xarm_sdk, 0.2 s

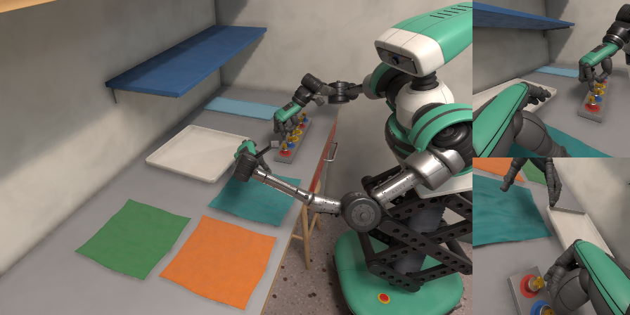R 488 -135 96, 1 2 -100, 95 32 1, 0, tips 21 44 80, 17 48 125, 6 44 74, -10 40 66, -22 39 59. L 581 34 115, -40 -54 -74, -45 82 -35, 96, tips 15 12 123, 21 -106 124, 4 -106 125, -12 -107 122, -28 -104 102. Base. Camera 582 979 760, 7 -82 -56, -100 -5 -5
right.set_servo_cartesian([487.5, -134.8, 95.8, 179.3, -1.0, 108.8])
right.set_gripper_position(0)
right.move_thumb(21.1, 44.5, 80.0)
right.move_index(17.1, 48.1, 124.6)
right.move_middle(5.7, 43.9, 73.9)
right.move_ring(-10.0, 40.1, 66.3)
right.move_little(-22.1, 38.7, 59.5)
left.set_servo_cartesian([581.2, 34.0, 114.8, -154.7, -35.1, -166.3])
left.set_gripper_position(850)
left.move_thumb(15.1, 12.1, 123.1)
left.move_index(21.1, -105.7, 124.2)
left.move_middle(4.0, -106.2, 125.3)
left.move_ring(-12.5, -106.9, 121.5)
left.move_little(-28.1, -104.4, 102.2)
base.move(0.0, 0.0, 0.0)

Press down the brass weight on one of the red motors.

right.set_servo_cartesian([486.8, -134.7, 91.5, 174.8, -2.9, 112.0])
right.move_thumb(21.1, 44.4, 79.9)
right.move_index(16.9, 48.0, 125.0)
right.move_middle(5.7, 43.9, 73.8)
right.move_ring(-10.0, 40.3, 66.6)
right.move_little(-22.0, 38.8, 59.4)
left.set_servo_cartesian([580.9, 33.8, 114.9, -154.8, -35.1, -166.3])
base.move(0.0, -0.1, 0.0)
